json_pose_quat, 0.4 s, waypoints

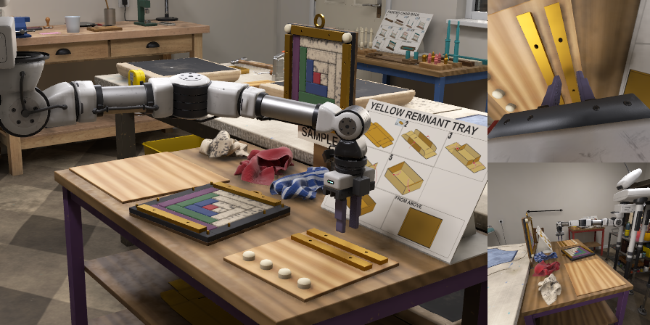R 901 -162 63, 0 0 -100, 91 41 0, 30. Base. Camera 297 -1573 642, 25 93 -28, 97 -25 0
{"arm": {"position": [0.901, -0.162, 0.063], "rotation": [0.000, -0.544, -0.839, 0.002], "gripper": 0.030}, "base": [0.000, 0.000, 0.000]}

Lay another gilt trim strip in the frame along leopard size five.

{"arm": {"position": [0.900, -0.159, 0.025], "rotation": [0.003, -0.545, -0.839, -0.006]}}
